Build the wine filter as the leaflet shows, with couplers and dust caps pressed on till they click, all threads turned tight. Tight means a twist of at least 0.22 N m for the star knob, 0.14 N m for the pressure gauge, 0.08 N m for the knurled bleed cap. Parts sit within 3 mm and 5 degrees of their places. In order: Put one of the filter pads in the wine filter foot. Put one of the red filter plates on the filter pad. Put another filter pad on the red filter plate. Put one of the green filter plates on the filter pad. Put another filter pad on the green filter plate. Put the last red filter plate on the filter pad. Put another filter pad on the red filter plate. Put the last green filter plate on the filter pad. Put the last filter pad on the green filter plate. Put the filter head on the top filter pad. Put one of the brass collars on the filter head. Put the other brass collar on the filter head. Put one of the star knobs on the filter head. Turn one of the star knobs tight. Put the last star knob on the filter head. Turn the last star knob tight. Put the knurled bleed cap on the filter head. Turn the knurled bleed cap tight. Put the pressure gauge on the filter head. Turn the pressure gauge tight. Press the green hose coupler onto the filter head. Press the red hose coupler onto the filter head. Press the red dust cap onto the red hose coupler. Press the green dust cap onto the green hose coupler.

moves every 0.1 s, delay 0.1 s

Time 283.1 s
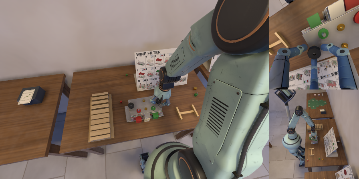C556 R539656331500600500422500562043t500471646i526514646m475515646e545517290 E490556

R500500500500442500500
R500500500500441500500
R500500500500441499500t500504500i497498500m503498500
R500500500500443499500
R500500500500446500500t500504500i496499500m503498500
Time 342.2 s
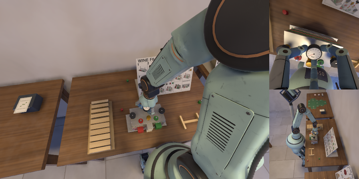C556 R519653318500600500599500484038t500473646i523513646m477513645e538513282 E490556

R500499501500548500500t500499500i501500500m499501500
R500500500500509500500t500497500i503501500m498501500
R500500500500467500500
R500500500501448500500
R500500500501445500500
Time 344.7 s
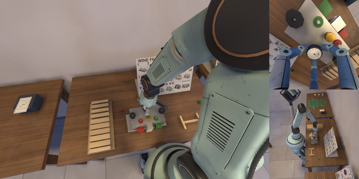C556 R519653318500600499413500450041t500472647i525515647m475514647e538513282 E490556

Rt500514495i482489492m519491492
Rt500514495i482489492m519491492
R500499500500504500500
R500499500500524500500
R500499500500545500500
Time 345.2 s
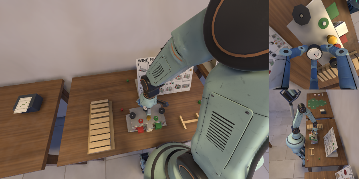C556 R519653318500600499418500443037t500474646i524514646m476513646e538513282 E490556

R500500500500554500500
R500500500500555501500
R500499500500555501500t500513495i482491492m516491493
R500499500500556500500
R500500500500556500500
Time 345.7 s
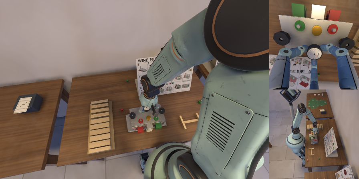C556 R519653318500600500406500534037t500474646i524513646m477513646e538513282 E490556

R500500500500555501500
R500499500500555501500
R499499500500556500500
R499500500500554500500
R500500501500555501500
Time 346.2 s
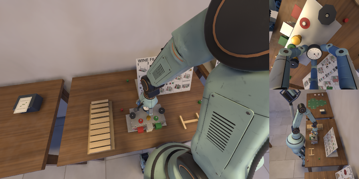C556 R519653318500600500484500599038t500474646i524514646m477513646e538513282 E490556

R500499501500556501500t500512496m516492493
R500500501500554500500
R500500501500555500500
R500500501500555500500i483492493
R500500501501556500500t500512496m515493494
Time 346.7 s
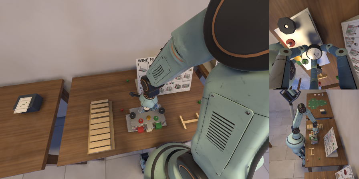C556 R519653318500600500577500563038t500473646i524513646m477513646e538513282 E490556

R500500501501556500500t500511496i484493494
R500500501500555500500i485492494
R500500501500556500500t500508497i489494496m511495496
R501500500500555500500t500503499i496498499m504498499
R501500500500547500500t500499500i501500500m499500500
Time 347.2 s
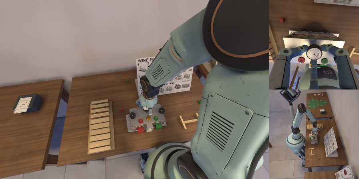C556 R519653318501600500593499463038t500473646i524514646m476513646e538513282 E490556

R501500500500509500500t500497500i503502500m497501500
R500500500500467500500t500496500i503502500m497502500
R500500500500448500500
R500500500500444500500
R500500500501444500500t500499500m499501500
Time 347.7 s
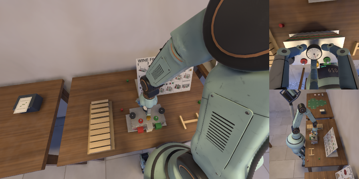C556 R519653318501600500595499469046t500469646i527516647m473515646e538513282 E490556

R500500500501444500500i501501500
R500500500500444500500
R500500500500444499500m500501500
R500500500500444499500
R500500500500445500500
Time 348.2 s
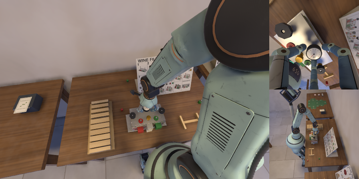C556 R519653318500600501573499568048t500468646i528517647m472516647e538513282 E490556

R501500500500444500500
R501500500500444499500
R500500500500444499500
R499500500500445500500
R500500500500444500500
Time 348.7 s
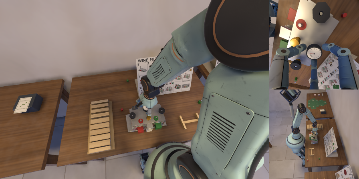C556 R519653318500600500477500597049t500468646i528517647m472516647e538513282 E490556

R500500500500445499500
R500500500500445499500
R500500500500445500500
R500500500500445500500
R500500500500445500500t500505500i496497500m504497500
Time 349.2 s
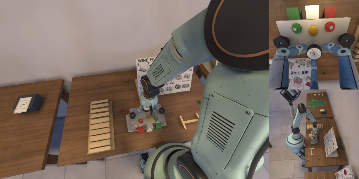C556 R519653318499600499404500528049t500468646i528517647m472516647e538513282 E490556

R500500500500444499500
R500500500500448499500i496497500m504498500
R500500500500469500500t500504499i494497498m505497498
R500500500500489500500t500509497i488493495m513494495
Rt500515494i482489491m519490491
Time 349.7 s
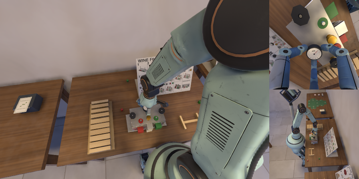C556 R519653318500600499419500442041t500472647i525514647m475514647e538514282 E490556

hold
R500500500500504500500t500513495
R500499500500524500500
R500499500500544501500
R500500500500554501500i482490492
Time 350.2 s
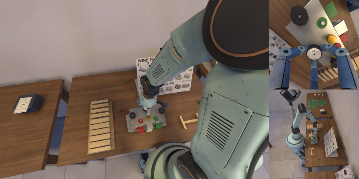C556 R519653318500600499412500453038t500474646i524513646m477514646e538514282 E490556

R500499500500556500500
R500499500500556500500
R500500500500555500500
R500500500500555501500
R500499500500556501500
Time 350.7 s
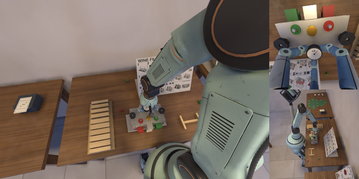C556 R519653318500600500415500552038t500474646i524513646m477514646e538514282 E490556

R500499500500556500500
R500500500500556500500m516489493
R500500501500555501500
R500499501500555501500
R500500500500555500500
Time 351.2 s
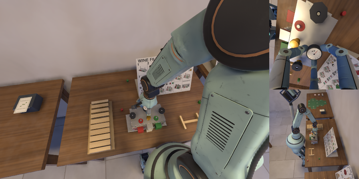C556 R519653318499600500504500600038t500473646i524513646m477513646e538513282 E490556

R500500500500555500500i483491493m516491493
R500500500500556500500
R500500500500556500500
R500500500500555500500t500512495i484492493m515491493
R500500500500556501500i485492493
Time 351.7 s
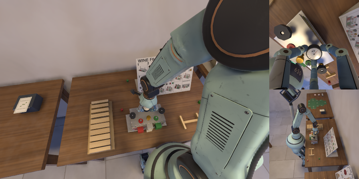C556 R519653318500600500589500546038t500473646i524513646m477513646e538514282 E490556

R500500500501555500500m514491493
R500500500500556500500t500509497i488494496m511493496
R500500500500556500500t500503499i496498499m504498499
R500500500500547500500t500499500i501501500m499501500
R500500500500509500500t500497500i503502500m497502500
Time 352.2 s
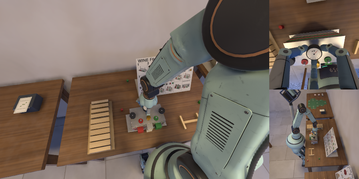C556 R519653318501600500584499446039t500473646i524514646m476513646e538514282 E490556

R500500500500467500500t500497500i503502500
R500500500500448500500m498501500
R500500500500444500500t500498500
R501500500500444500500m499501500
R500500500501444500500m499501500
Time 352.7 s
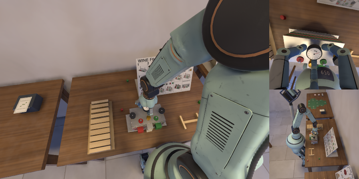C556 R519653318500600500600500490046t500469646i527516647m473515646e538514282 E490556

R500500500501444500500t500499500
R500500500500444499500
R500500500500445499500m499500500
R500500500500444500500
R500500500500445500500
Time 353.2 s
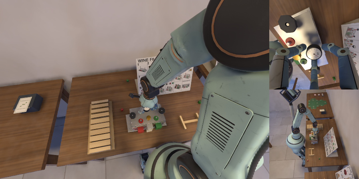C556 R519653318500600501557499582048t500468646i528516647m472516646e538513282 E490556

R500500500500444500500
R500500500500444499500
R500500500500444499500
R500500500500443500500
R500500501500444500500
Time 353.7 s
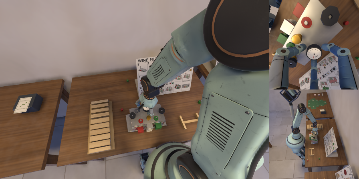C556 R519653318499600500457500590049t500468646i528516647m472516646e538513282 E490556

R500500500500445499500
R500500500500445499500
R500500500500445500500
R500500500500445500500t500504500i496498500m504498500
R500500500500444500500
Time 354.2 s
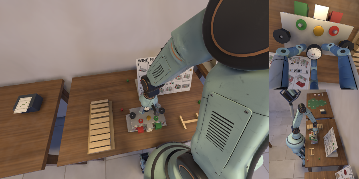C556 R519653318500600499400500507049t500468646i528516647m472516646e538514282 E490556

R500500500500448500500t500504500i496498500m504498500
R500500500501469500500t500501500i497498499m502499499
R500500500501489500500t500506498i490494496m509495497
Rt500512495i484490492m516491493
Rt500514494i482489491m518490492
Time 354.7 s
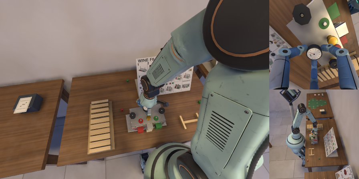C556 R519653318500600500420499440040t500472646i524514646m475514646e538514282 E490556

R500500500500504500500
R500499500500523500500t500513495
R500499500499544500500
R500499500499554500500
R500499500500556500500
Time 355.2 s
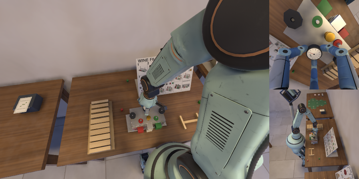C556 R519653318500600499405499470038t500473645i523513646m477513646e538514282 E490556

R500499500500556500500
R500499500500556500500
R500499500500556500500
R500499500500556501500
R500499500500555501500
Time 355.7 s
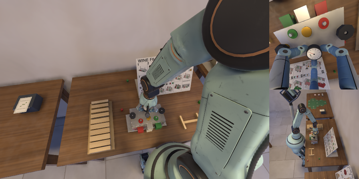C556 R519653318500600500427500569038t500473645i523513646m477513646e538514282 E490556

R500499500500555500500
R500500500500556500500
R500499500500556501500
R500499500500556501500
R500500500500556501500
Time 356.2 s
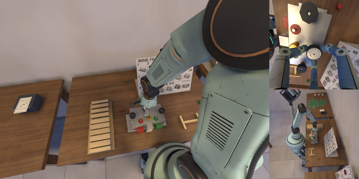C556 R519653318500600500524500597038t500473645i523513646m477513646e538514282 E490556

R500499500500556500500
R500499500500556500500i480493492m514487493
R500500501500556501500i478496492m512485493
R500500500500478500500i477500492m510481493
Ri479502493m508477492
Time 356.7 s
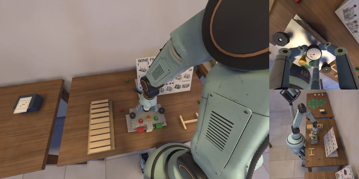C556 R519653319500600500596500528037t500473645i524507645m482521645e538514282 E490556

R501500497i483499493
Ri487494494m516484491
hold
R502500496500503500500
R502500495499510500500m517484491
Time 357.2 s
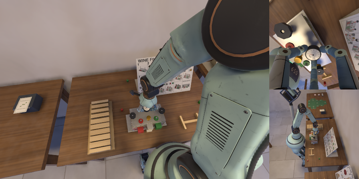C556 R519653319500600501578500562037t500472646i519514645m475514646e538514282 E490556

R503500495499514500500
R503500495500516500500
R502500494500513499500i483496493m512481492
Ri481498493m510479492
R500500500500498500500
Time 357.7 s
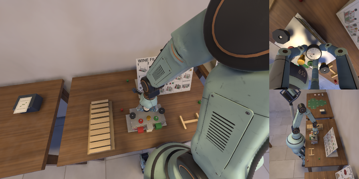C556 R519653318500600501590499543037t500472646i524510646m480517645e538513281 E490556

Rt500514495i478500492
hold
R500500499500501500500
hold
R501500499t500510496i486496494m512490494
